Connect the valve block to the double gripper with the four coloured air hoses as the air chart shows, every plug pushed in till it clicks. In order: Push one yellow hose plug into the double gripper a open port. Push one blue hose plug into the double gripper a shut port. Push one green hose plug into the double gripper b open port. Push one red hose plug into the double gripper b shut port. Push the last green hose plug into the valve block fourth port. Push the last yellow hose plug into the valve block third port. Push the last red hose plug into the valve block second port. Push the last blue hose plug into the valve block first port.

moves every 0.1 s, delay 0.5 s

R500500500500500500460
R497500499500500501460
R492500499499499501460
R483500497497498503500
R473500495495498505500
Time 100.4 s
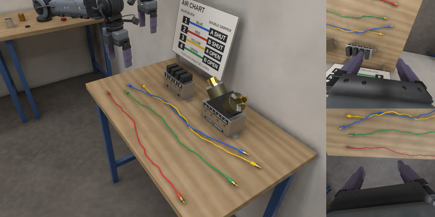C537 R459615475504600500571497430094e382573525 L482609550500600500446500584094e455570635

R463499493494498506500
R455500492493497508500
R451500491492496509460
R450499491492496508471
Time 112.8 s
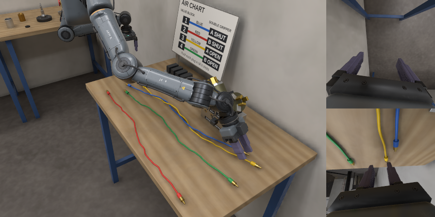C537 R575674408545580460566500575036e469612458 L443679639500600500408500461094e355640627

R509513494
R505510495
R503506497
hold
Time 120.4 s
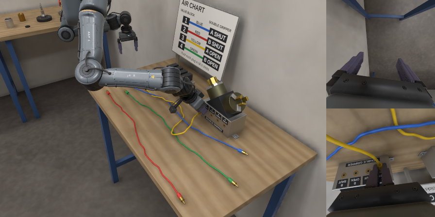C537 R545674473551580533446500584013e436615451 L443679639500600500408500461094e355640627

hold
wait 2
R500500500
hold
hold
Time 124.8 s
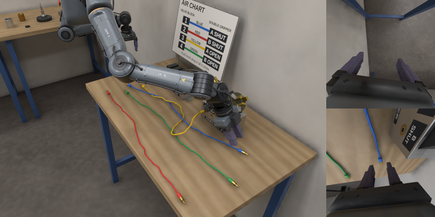C537 R571673425543588481563486576036e466609454 L443679639500600500408500461094e355640627

R504508498
R501504499500500500500
hold
R499500498498500502500
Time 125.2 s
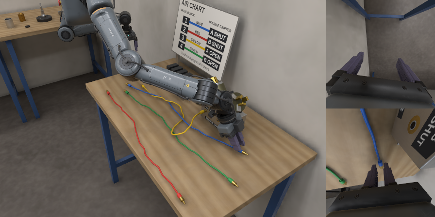C537 R575681423543588481563486576021e472609457 L443679639500600500408500461094e355640627

R497501496496500503500
R496501495495500504500
R495501495495500505500
R496501495495500504500
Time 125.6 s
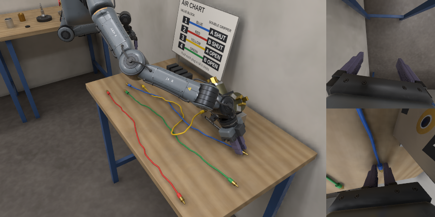C537 R577684423543588480564486576021e475610460 L443679639500600500408500461094e355640627

R497501496496500503500
hold
R499501499499500501479
hold
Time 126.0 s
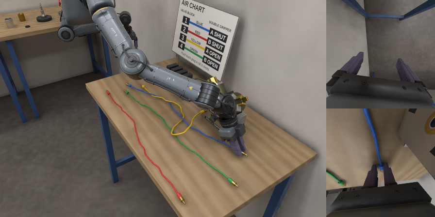C537 R575685421539588475564494576021e475609460 L443679639500600500408500461094e355640627

hold
hold
hold
hold
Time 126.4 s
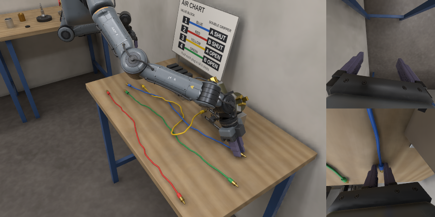C537 R574685420536589471564499577021e476609460 L443679639500600500408500461094e355640627

hold
hold
hold
R498496500
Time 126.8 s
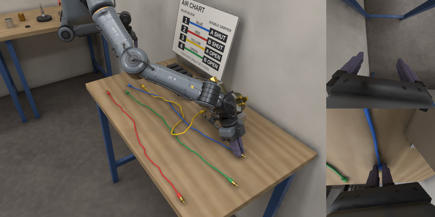C537 R574685420535589470564500577013e476609460 L443679639500600500408500461094e355640627

R496489501
R493480500500496500500
R490474500500492500500
R488473502501487500500
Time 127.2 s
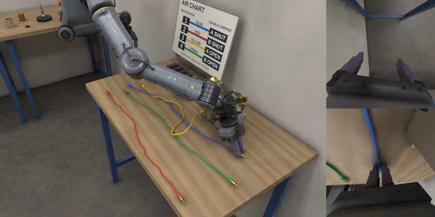C537 R574685420535589470564500577013e476609460 L443679639500600500408500461094e355640627

R487476506501483500500e480486481
R485480509500482500500
R482483512500482500500
R480487515501482500500
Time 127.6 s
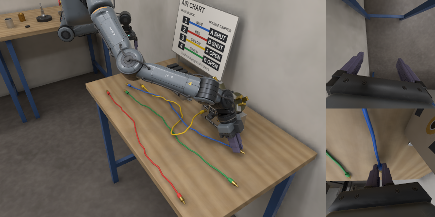C537 R572679420537589471561500579013e473608457 L443679639500600500408500461094e355640627

R480491517501482500500
R480495518500481500500
R479498519500481500500
R478500520500482500500
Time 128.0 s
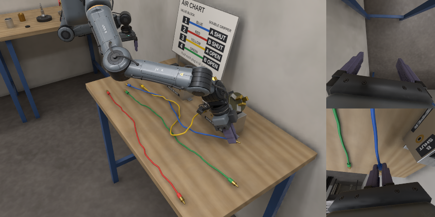C537 R565669423543588481540500592013e463603449 L443679639500600500408500461094e355640626

R479501520500482500500
R480502521501482501500
R481503522501482501500
R483505523500482500500
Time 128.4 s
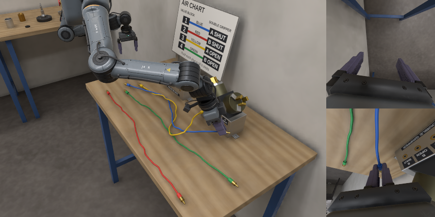C537 R556665430546588494512500599013e452602445 L443679639500600500408500461094e355640626

R486507525500482500500
R491509526501482500500
R496512526501483500500
R501514526500486500500
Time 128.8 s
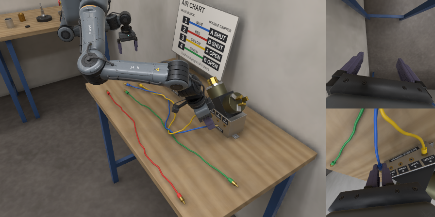C537 R547665439546589507485500599013e443603444 L443679639500600500408500461094e355640627

R505513525500490500500
R508508518500495500500
R508503510500498500500
R505501504
